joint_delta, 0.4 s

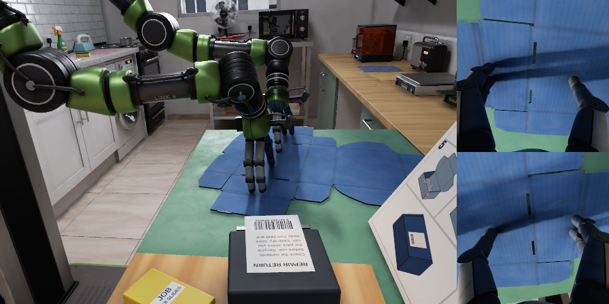R joints -11 23 71 35 -72 106, 640 -58 19, 14 -4 -99, -22 -98 1, 120, tips 0 -69 146, 12 68 147, -12 68 146. L joints 1 37 46 40 -88 70, 690 162 18, 14 -2 -99, -22 -97 -1, 121, tips 0 69 145, 12 -68 147, -12 -70 146. Torso joints 650. Base. Camera 656 -733 351, -13 91 -38, 99 12 -5

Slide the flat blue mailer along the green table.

R538439583526429438501t500500500i500500500m500500500 L472364718506491623498t500500500i500500500m500504501 T499 B500500500
